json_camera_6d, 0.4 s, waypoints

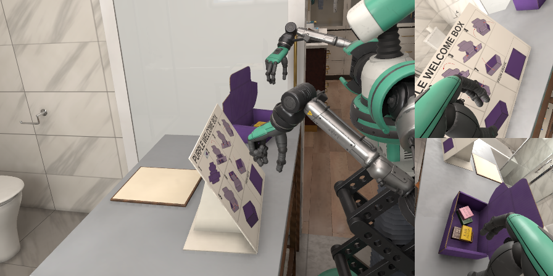R 313 -261 1725, 8 92 39, -76 30 -57, 64, tips 15 7 125, 24 86 126, 7 86 126, -10 40 66, -21 39 59. L 162 65 999, 9 93 36, 62 23 -75, 40, tips 15 -19 125, 24 -74 125, 7 -74 125, -10 -40 66, -21 -39 59. Base. Camera 645, -8 -92 -38
{"right": {"position": [0.313, -0.261, 1.725], "rotation": [0.641, 0.251, -0.725, -0.764, 0.304, -0.569], "gripper": 0.064, "thumb": [0.015, 0.007, 0.125], "index": [0.024, 0.086, 0.126], "middle": [0.007, 0.086, 0.126], "ring": [-0.010, 0.040, 0.066], "little": [-0.021, 0.039, 0.059]}, "left": {"position": [0.162, 0.065, 0.999], "rotation": [0.779, -0.294, 0.554, 0.620, 0.233, -0.749], "gripper": 0.040, "thumb": [0.015, -0.019, 0.125], "index": [0.024, -0.074, 0.125], "middle": [0.007, -0.074, 0.125], "ring": [-0.010, -0.040, 0.066], "little": [-0.021, -0.039, 0.059]}, "base": [0.000, 0.000, 0.000]}

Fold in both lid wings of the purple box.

{"right": {"position": [0.265, -0.239, 1.681], "rotation": [0.690, 0.233, -0.686, -0.721, 0.311, -0.619], "gripper": 0.064, "thumb": [0.015, 0.007, 0.125], "index": [0.024, 0.086, 0.126], "middle": [0.007, 0.086, 0.126], "ring": [-0.010, 0.040, 0.066], "little": [-0.021, 0.039, 0.060]}, "left": {"position": [0.161, 0.065, 0.999], "rotation": [0.786, -0.284, 0.548, 0.611, 0.231, -0.757], "gripper": 0.039, "thumb": [0.015, -0.019, 0.125], "index": [0.024, -0.074, 0.125], "middle": [0.007, -0.074, 0.125], "ring": [-0.010, -0.040, 0.066], "little": [-0.021, -0.039, 0.059]}, "base": [-0.009, -0.028, -0.061]}
